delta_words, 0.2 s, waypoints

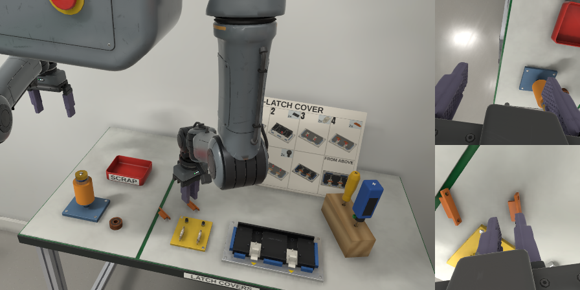R -25 760 835, 0 100 0, 75 0 66, 20. L -443 566 965, 5 100 -1, 98 -6 -19, 94. Base. Camera 1614, 4 56 83, 100 -8 0

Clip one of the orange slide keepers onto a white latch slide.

R left 1 down 5 tipaway 0 L right 0 tipaway 0 B500500500
